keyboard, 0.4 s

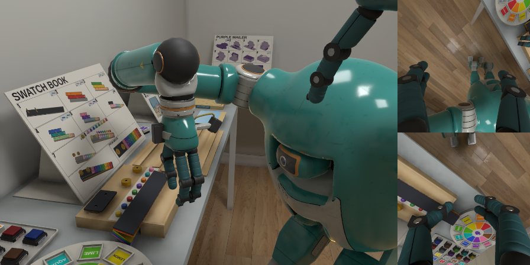R -36 309 509, 0 100 -1, 48 0 -88, 39, tips 0 -29 146, 12 27 147, -12 28 147. L 178 85 293, 0 100 0, -56 0 83, 126, tips 0 75 145, 12 -74 147, -12 -74 147. Base. Camera 431, 0 36 93, 100 0 0

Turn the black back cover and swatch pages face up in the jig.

R> a26 w1 k3 q14 l5 x15 thumb 0 8 -2 index 0 -6 -2 middle 0 -6 -2
